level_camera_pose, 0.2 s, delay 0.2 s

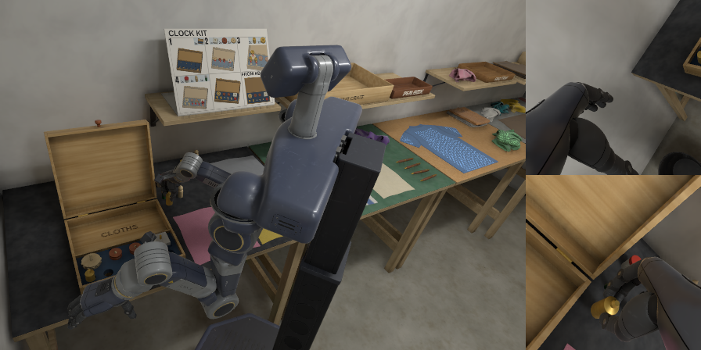R -215 933 1068, 0 100 0, -65 1 76, 19, tips 15 29 124, 24 62 125, 6 62 125, -10 41 58, -22 41 52. L -241 801 481, 0 100 1, 100 0 6, 96, tips 15 12 123, 21 -106 124, 4 -106 125, -13 -107 122, -28 -104 102. Base. Camera 996, 9 59 80, 99 -15 0
R446733517500600500435501576019t500500500i500500500m500500500r500500500l500500500 L440700370500600501600500506096t500500500i500500500m500500500r500500500l500500500 B500500500

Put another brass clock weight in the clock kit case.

R446718507500600500431500572004t502520494i498492497m500491496r499501499l500500499
